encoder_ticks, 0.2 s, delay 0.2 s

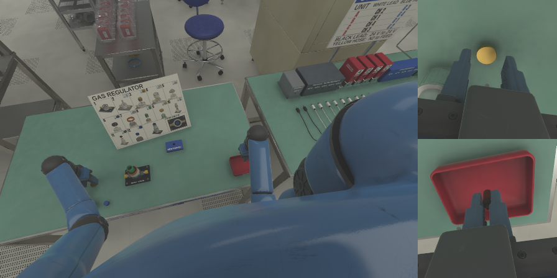R joints 24 -11 111 0 -100 -14, 342 -329 71, 0 0 -100, -17 -99 0, 11. L joints 23 21 66 0 -87 -32, 524 400 38, 0 0 -100, -17 -98 0, 41. Torso joints 794. Base. Camera 91 -26 882, 45 -19 -87, -39 -92 0
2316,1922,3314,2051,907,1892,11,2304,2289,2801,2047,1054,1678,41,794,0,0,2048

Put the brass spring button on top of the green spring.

2317,1922,3314,2051,907,1892,0,2304,2297,2750,2047,1097,1679,41,794,0,0,2048
